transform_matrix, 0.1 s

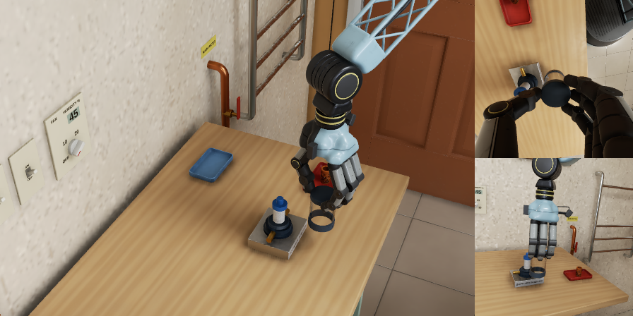R 665 36 165, 0 3 -100, -80 60 2, 50, tips 0 -34 175, 30 26 177, 0 40 179, -30 27 177. Camera 797 1126 1083, 4 -79 -61, -100 -5 0
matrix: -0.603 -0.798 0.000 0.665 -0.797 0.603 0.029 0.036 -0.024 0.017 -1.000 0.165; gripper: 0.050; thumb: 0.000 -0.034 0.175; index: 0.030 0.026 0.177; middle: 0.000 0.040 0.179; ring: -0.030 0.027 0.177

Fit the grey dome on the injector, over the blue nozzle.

matrix: -0.458 -0.889 -0.013 0.688 -0.889 0.457 0.036 0.029 -0.026 0.027 -0.999 0.203; gripper: 0.036; thumb: 0.000 -0.025 0.173; index: 0.030 0.027 0.177; middle: 0.000 0.023 0.176; ring: -0.030 0.025 0.176
